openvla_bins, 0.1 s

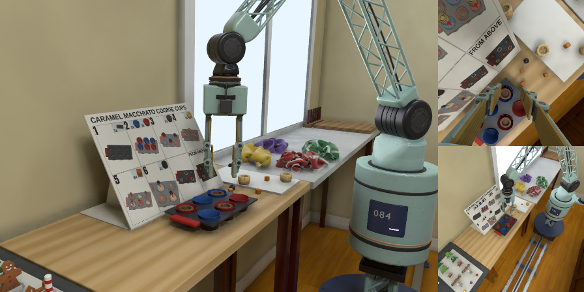R 10 65 1097, -2 98 21, 100 1 7, 55. Base. Camera 397, 2 -98 -21

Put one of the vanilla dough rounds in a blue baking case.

138 123 146 128 128 128 79 128 128 128
